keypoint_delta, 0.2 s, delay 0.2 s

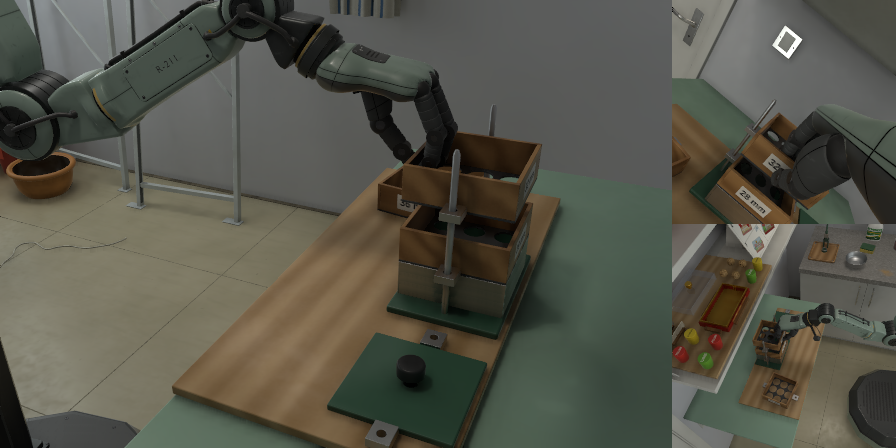R 100 327 764, 32 94 -9, 90 -34 -26, 0, tips 20 46 149, 27 66 150, 5 65 149, -16 62 145. Camera 505, 0 48 88, 100 1 0

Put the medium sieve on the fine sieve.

R499534500505497498497500501t500520492i499486495m500497498r500497499
